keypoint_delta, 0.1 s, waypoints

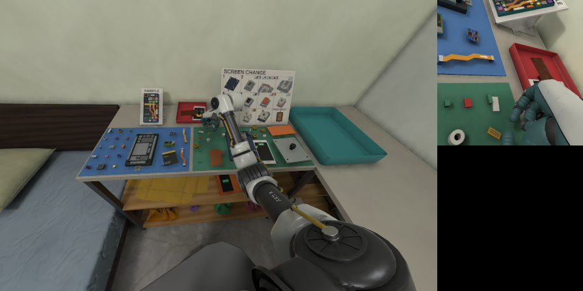R -13 503 579, 0 100 0, -82 0 58, 4, tips 18 33 107, 18 61 108, 6 43 74, -10 40 66, -22 39 59. Base. Head -32 40. Camera 522, 5 73 68, 100 -7 0

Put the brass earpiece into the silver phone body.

R500501500503500496497500502t500500500i500499500m500500499r500500500l501499500 B500500500 E501500
